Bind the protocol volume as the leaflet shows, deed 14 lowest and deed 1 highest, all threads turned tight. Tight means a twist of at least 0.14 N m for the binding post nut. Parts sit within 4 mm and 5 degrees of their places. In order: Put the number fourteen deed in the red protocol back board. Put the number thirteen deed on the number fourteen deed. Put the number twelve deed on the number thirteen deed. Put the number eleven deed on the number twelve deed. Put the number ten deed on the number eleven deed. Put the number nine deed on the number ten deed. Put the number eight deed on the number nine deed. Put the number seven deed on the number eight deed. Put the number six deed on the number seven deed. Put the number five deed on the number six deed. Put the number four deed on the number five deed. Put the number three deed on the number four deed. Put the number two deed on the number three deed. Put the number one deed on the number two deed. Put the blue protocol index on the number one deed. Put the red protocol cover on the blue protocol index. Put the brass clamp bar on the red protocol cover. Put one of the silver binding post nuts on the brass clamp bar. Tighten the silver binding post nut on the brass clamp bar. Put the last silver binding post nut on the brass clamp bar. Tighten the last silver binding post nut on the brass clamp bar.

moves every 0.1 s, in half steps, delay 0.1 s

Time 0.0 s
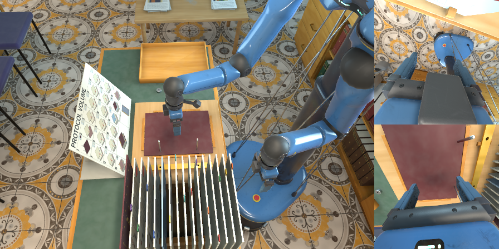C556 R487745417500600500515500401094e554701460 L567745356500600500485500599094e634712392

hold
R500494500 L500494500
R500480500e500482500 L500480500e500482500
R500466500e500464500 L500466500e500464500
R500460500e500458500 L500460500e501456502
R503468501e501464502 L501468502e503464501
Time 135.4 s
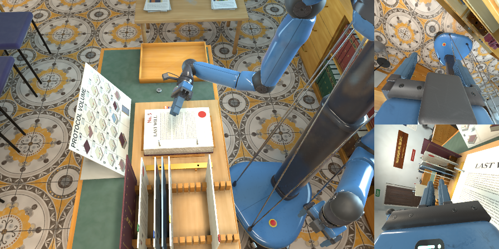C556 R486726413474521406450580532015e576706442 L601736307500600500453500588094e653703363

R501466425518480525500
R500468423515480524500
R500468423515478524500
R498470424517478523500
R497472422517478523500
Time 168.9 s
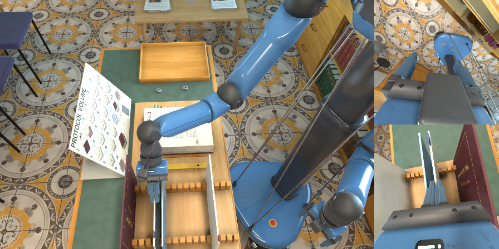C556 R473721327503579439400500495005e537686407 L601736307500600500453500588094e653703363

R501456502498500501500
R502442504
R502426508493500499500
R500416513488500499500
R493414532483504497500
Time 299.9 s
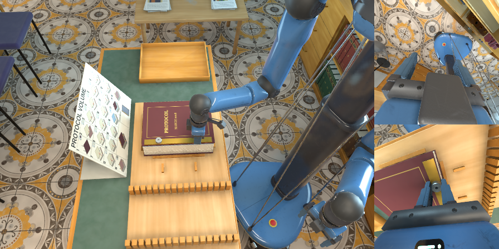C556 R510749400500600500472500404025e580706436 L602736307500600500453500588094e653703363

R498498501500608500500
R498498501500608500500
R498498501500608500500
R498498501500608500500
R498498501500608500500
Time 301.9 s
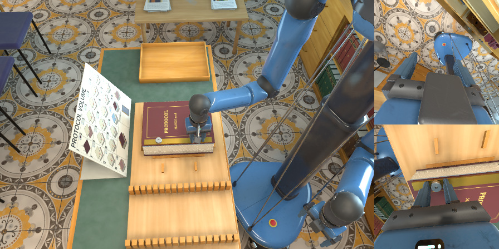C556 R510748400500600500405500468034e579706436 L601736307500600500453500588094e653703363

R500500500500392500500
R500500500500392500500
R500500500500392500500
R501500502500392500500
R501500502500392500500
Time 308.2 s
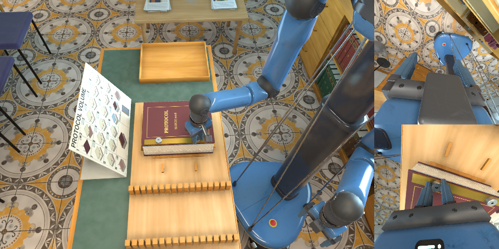C556 R510749400500600500413500451024e579706436 L602736307500600500453500588094e653703363

R498498501500534500500
R498498501500534500500
R498498501500542500500
R500500500500496500500
hold
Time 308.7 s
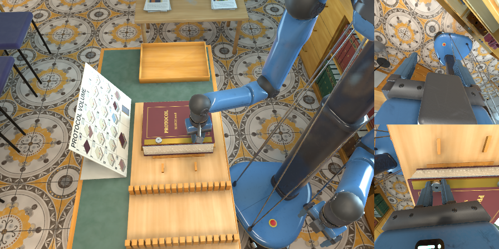C556 R510749400500600500403500475024e580706436 L602736307500600500453500588094e653703363

hold
hold
hold
R500500500500540500500
R500500500500578500500
R500500500500592500500
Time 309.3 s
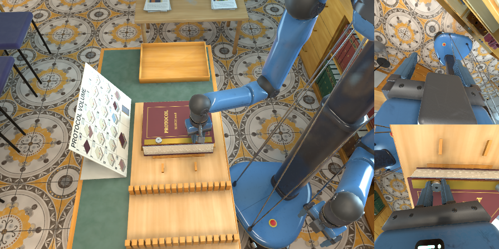C556 R510749400500600500400500491025e580706436 L601736307500600500453500588094e653703363

R500500500500594500500
R500500500500594500500
R501500502500588500500
R501500502500554500500
hold
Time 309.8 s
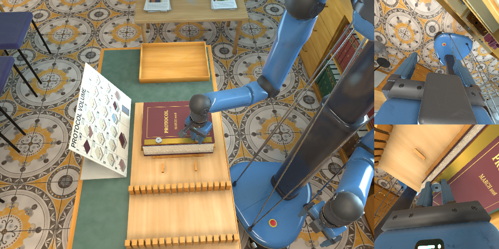C556 R510749400500600500425500566025e580706437 L601736307500600500453500588094e653703363

hold
hold
R500500500499502498525
hold
hold
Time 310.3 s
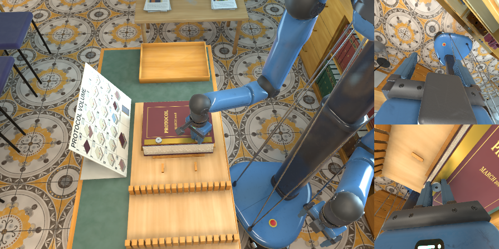C556 R510749400500600499427501569025e580706436 L601736307500600500453500588094e653703363

R500500500500502500500
hold
hold
R502490499
R503476497500498500500
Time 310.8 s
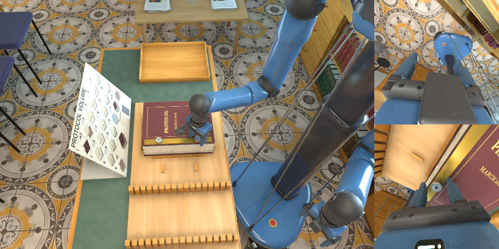C556 R510748400500600499428501569050e580706436 L601736307500600500453500588094e653703363

R512466488500492500500
R529464471499484503500
R544472453497476503500
R557486438495468504500
R566498428494466505500
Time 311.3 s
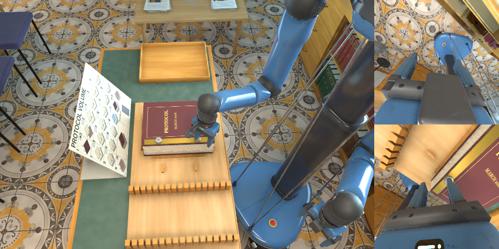C556 R519741390497600497416499555050e582706437 L601736307500600500453500588094e653703363

R568504422492466506500
R564506424490466507500
R560508430492470506500
R549510444494476505500
R535508457494482505500
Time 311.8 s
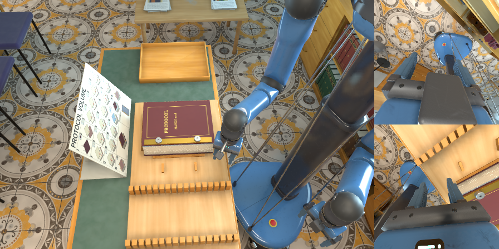C556 R536742371493599490404496528050e585707440 L601736307500600500453500588094e653703363

R522504472495488503500
R510500489
hold
hold
hold
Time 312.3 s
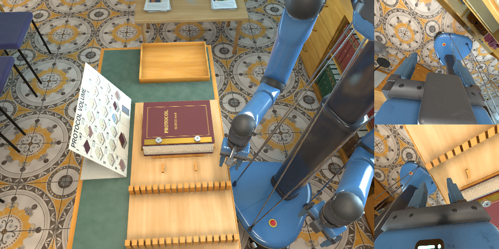C556 R539743368492599487403495523050e585707440 L601736307500600500453500588094e653703363

hold
hold
hold
hold
hold
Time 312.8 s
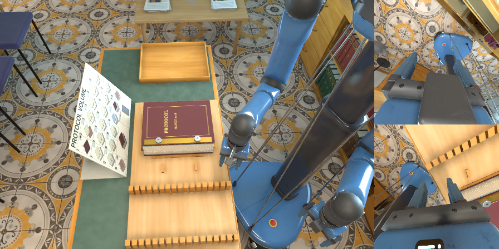C556 R539743368492599487403495524050e585707440 L601736307500600500453500588094e653703363

hold
hold
hold
hold
hold
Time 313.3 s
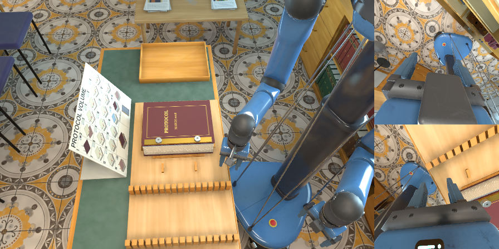C556 R539743368492599487403495524050e585707440 L601736307500600500453500588094e653703363

done
